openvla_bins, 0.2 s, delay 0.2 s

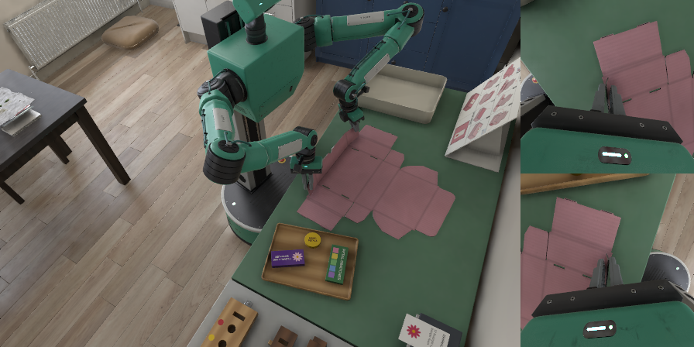R 181 47 1334, 15 81 57, -97 0 26, 10. L 398 -193 1494, 37 57 74, 39 62 -68, 10. Base. Camera 1135, -11 -63 -77

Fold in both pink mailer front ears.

144 129 125 125 92 97 0 134 139 118 140 153 167 1 128 128 128
